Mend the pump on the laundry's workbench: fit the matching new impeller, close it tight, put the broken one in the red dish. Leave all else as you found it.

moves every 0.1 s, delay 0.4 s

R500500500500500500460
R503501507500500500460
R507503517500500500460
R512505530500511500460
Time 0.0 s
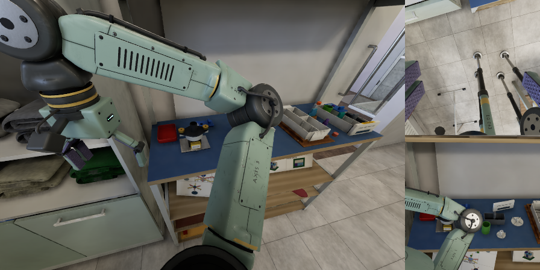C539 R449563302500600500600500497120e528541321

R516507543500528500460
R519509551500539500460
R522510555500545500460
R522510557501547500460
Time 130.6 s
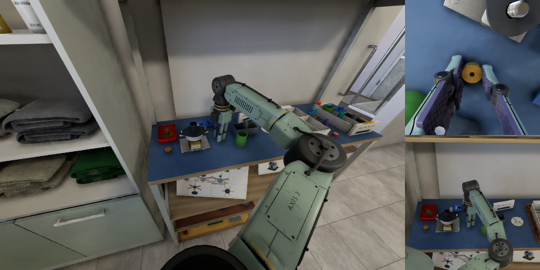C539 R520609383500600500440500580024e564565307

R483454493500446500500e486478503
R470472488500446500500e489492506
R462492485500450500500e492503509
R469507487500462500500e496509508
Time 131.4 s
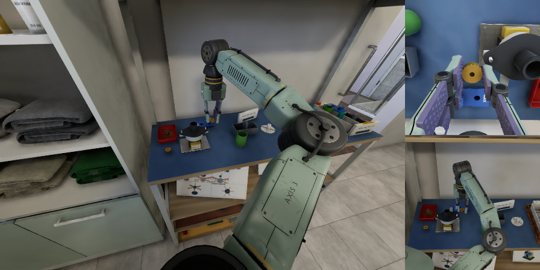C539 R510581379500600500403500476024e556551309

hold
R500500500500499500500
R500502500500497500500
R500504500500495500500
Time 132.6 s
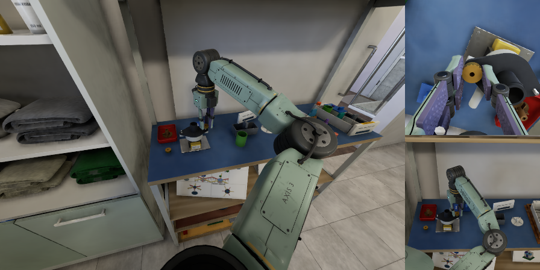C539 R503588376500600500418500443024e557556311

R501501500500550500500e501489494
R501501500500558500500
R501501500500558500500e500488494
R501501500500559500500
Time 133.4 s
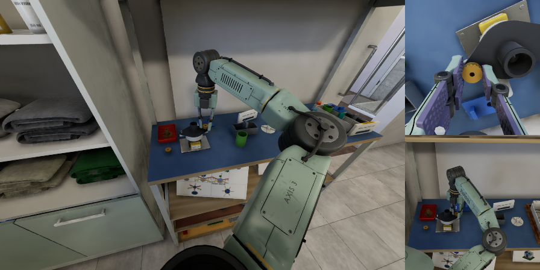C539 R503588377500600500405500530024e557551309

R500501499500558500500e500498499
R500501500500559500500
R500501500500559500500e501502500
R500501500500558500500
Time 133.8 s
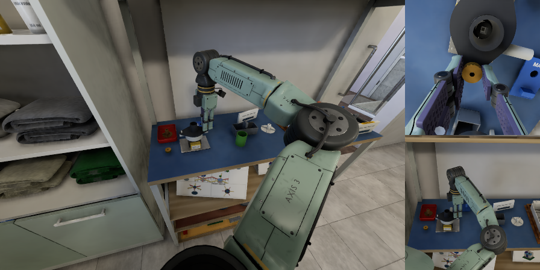C539 R503588377500600500465500594024e556545306

R500501500500557500500e501502500
R500501500500560500500
R500501500500560500500e500502501
R500501500500558500500
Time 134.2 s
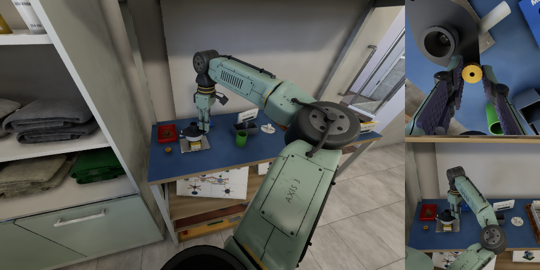C539 R503588376500600500550500586024e556544306

R500501501500558500500e501503501
R500501501500560500500
R500501501500558500500e500500500
R500501501500560500500e500500500
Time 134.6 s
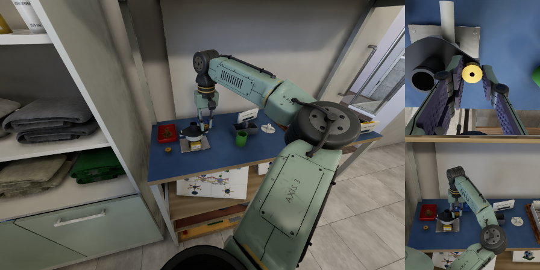C539 R503588376500600500599500515024e556544305

R500501501500560500500
R500501501500558500500e500501500
R500501501500558500500
R501501501500558499500e500499500
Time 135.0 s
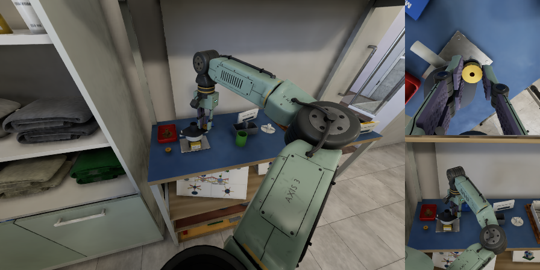C539 R503588376500600500573500432024e556544306

R501501500500556499500
R501501500500544500500
R501501500500529500500
R501501500500515500500
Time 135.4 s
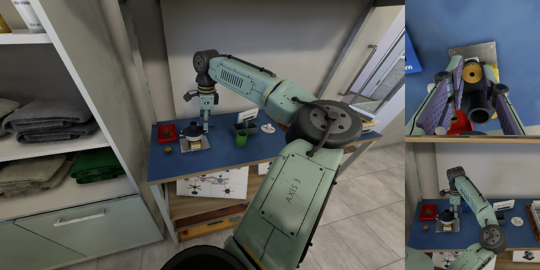C539 R503588376500600500493500400024e556543305

hold
hold
R500500500500500500500
hold
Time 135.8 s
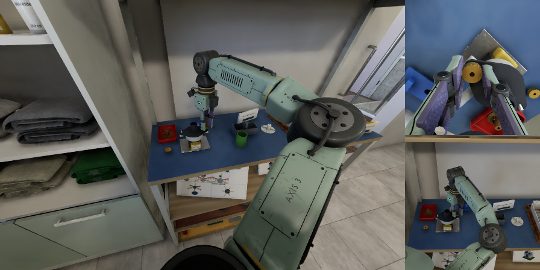C539 R503588376500600500439500420024e556542304

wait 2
R500500500500500500510
R500500500500500500507
hold
R500500500
R500500500500498500500
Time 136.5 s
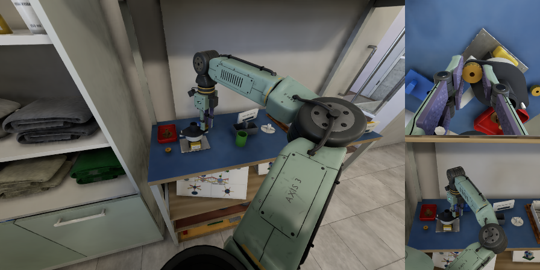C539 R503588376500600500438500422024e556542304

R501500500500479500500
R501500500500456499500e502512506
R500500500500443500500
R500500500500441500500e502514507
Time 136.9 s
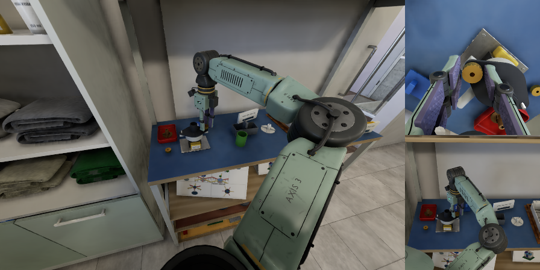C539 R503588376500600500438500422031e556542304

R501500500500443500500
R500500500500441500500e501513506
R500501501500442499500
R500500500500441499500e500512506
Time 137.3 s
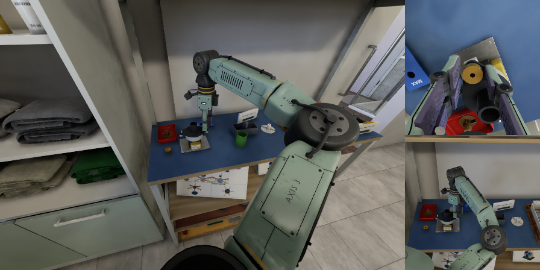C539 R503588376500600500489500401031e557546306

R499500500500441500500e500503502
R500500500500442500500e500497499
R500500500500441500500
R500500500500442500500e499499500
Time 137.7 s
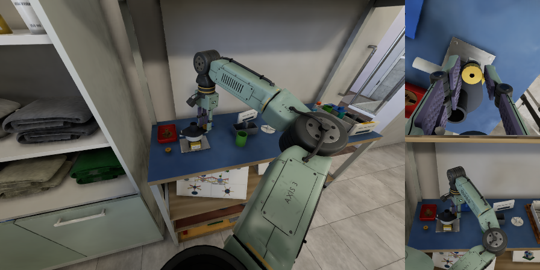C539 R503588376500600500570500428031e557552309

R500501500500442500500e499494498
R501499500500441500500
R500500500500441500500e500499500
R500501500500441500500e500497499
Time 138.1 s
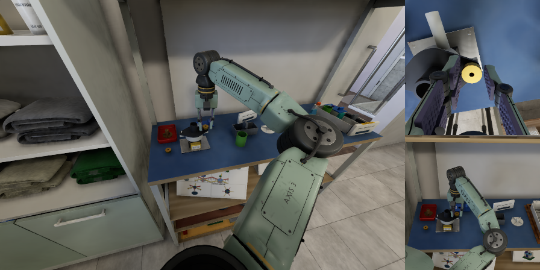C539 R503588377500600500599500510031e558555310

R500499499500442500500e500503501
R500500500500442500500e500498499
R500500501500442500500e500498499
R500499500500441500500e500505502
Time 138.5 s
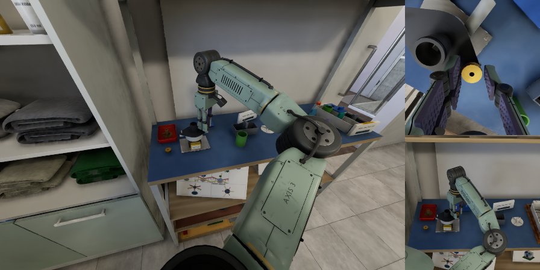C539 R503588376500600500554500584031e557554309

R500500500500440500500e500499499
R500501500501442500500e501498498
R500500500501442500500e501499499
R500500500500441500500e500497499
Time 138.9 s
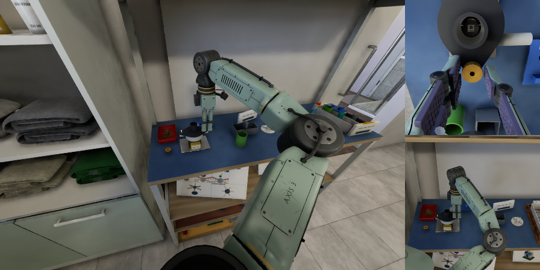C539 R503588376500600500470500595031e557553309

R500500500500440500500e500501501
R500500500500443500500
R500500500500453500500e500510504
R499501500500469500488
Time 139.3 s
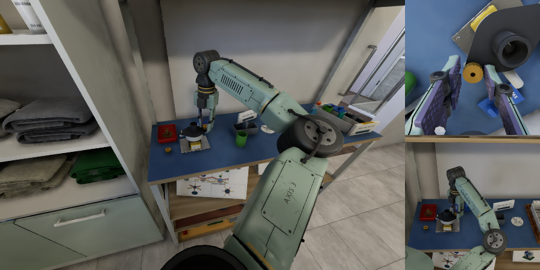C539 R503588376500600500407500537031e557554309

R500500500500483500500
hold
R500500500
hold
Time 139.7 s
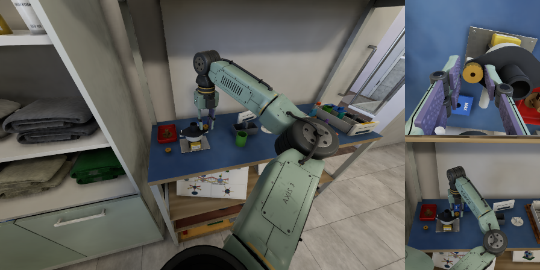C539 R503588376500600500408500462031e557556310

hold
R500500500500502500494
R500500500500520500500e500494498
R500500500500543499500
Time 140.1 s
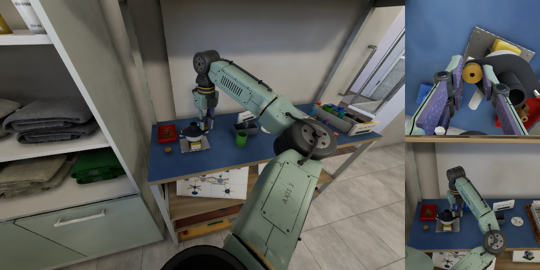C539 R503588376500600500418500443024e557557311

R501500500500556499500e500489495
R501500500500558500500e500486494
R501500500500559500500e499485494
R500500500500558500500
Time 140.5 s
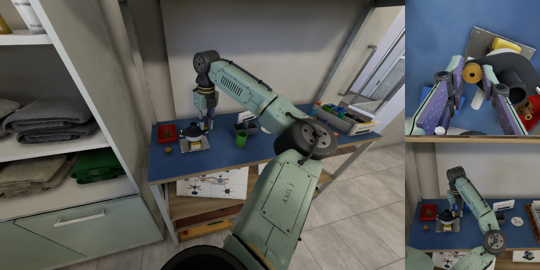C539 R503588376500600500411500454024e557556310

R500500500500558500500e498485494
R500500500500559500500
R501500500500558500500e497485494
R501500500500559500500e498494498
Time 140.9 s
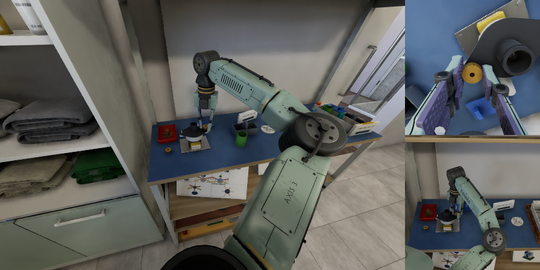C539 R503588376500600500404500527024e557551308

R500500500500559500500
R500500500500559500500e500500500
R500500500500559500500
R500500500500558500500e499498500
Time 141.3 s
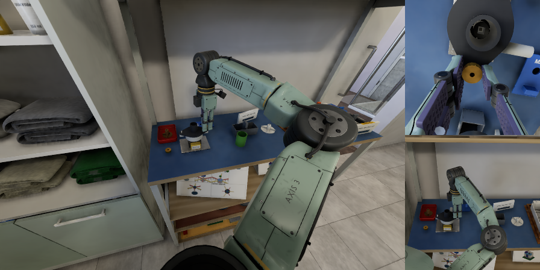C539 R503588376500600500470500596024e556545306

R500500500500558500500e500502501
R500500500500559500500e500502501
R500500500500559500500e501503501
R500500500500559500500
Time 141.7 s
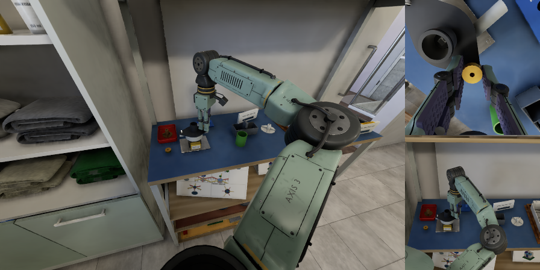C539 R503588376500600500557500582024e556544305

R500500500500559500500e500500500
R500500500500560500500
R500500500500560500500e501502500
R500500500500558500500
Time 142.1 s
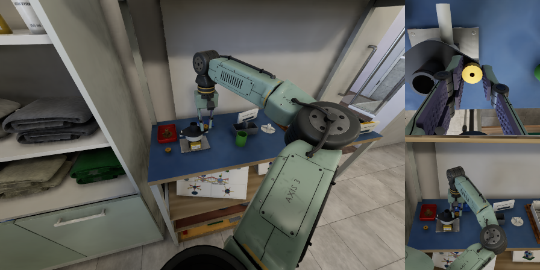C539 R503588376500600500598500519024e556545306

R500500500500558500500e500501501
R500500500500560500500
R500500500500559500500
R500500500500558500500
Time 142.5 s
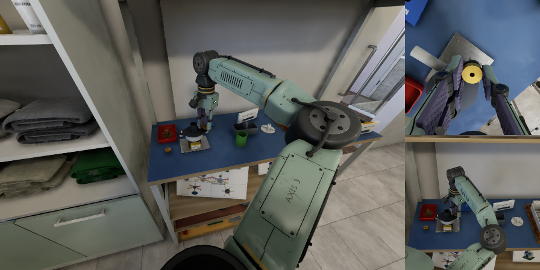C539 R503588376500600500576500435024e556544305

R500500500500547500500
R500500500500533500500e500500500
R500500500500517500500
Re501504502
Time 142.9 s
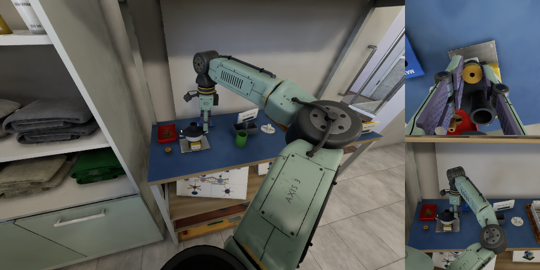C539 R503588376500600500497500400024e556543305

hold
hold
R500500500500500500510
R500500500500500500506
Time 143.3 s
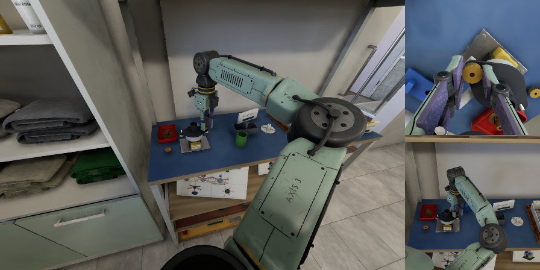C539 R503588376500600500439500421024e556542304

hold
hold
R500500500500490500500
R500500500500468500500
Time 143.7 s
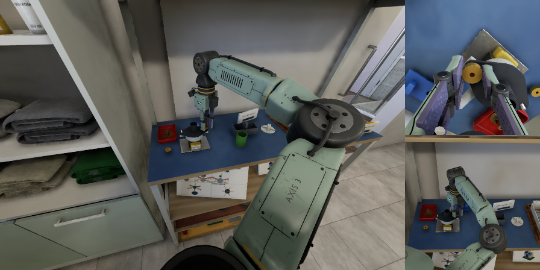C539 R503588376500600500438500421025e556542304

R500500500500450500500e502514507
R501501501500443499500
R501500500500441500500e502514506
R500500500500442500500
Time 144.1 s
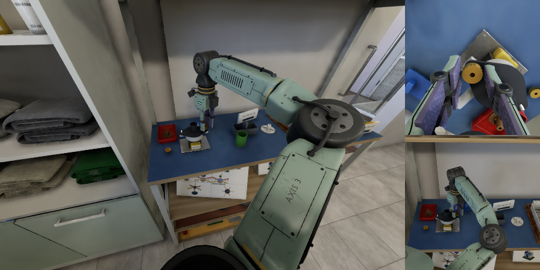C539 R503588376500600500443500418030e556543305

R500500500500442500500e501512505
R500501500500441500500
R500500500500442500500e500503501
R500500500500442499500e499496499
